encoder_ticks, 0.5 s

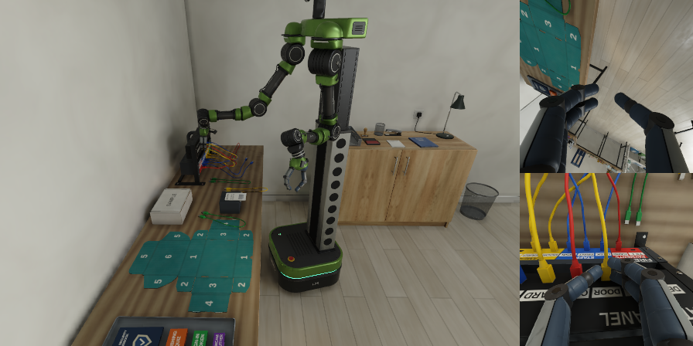R joints 0 29 61 -37 -92 -80, 652 -276 981, 11 5 -99, 15 99 6, 7, tips 0 -14 145, 12 10 146, -12 11 147. L joints 33 -23 128 -28 -111 -35, 280 428 1021, 33 34 -88, -94 6 -33, 22, tips 0 20 146, 12 -19 147, -12 -19 147. Torso joints 806. Base. Camera 703 1517 1706, -21 -86 -46, -97 24 -1
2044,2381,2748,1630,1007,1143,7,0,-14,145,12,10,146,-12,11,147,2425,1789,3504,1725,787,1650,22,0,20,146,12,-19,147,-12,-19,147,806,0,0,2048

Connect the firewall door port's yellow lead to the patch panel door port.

2043,2373,2762,1629,1006,1144,25,0,-21,146,12,20,147,-12,21,146,2426,1788,3506,1725,788,1649,22,0,20,146,12,-19,147,-12,-19,147,806,0,0,2048
